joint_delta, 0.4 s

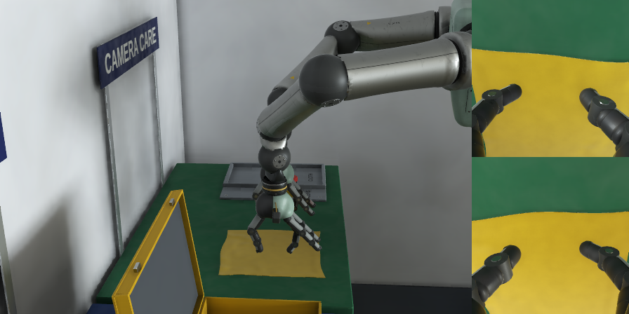R joints 87 -2 -122 67 -60 8 -29, 561 12 73, 2 -1 -100, -98 -20 -1, 57, tips 0 -39 145, 23 100 131, 0 36 147, -23 96 135. L joints 90 36 -122 94 -58 -3 -21, 515 228 72, 0 0 -100, 98 19 0, 57, tips 0 38 145, 23 -103 129, 0 -36 147, -23 -103 129. Torso joints 837. Base. Camera 193 1608 792, 27 -91 -32, -96 -28 -2

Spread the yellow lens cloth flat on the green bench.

R446462467397531515455500t500500500i500503497m500500500r500504496 L447473492420540500464500t500500500i500500499m500500500r500499500 B500500500
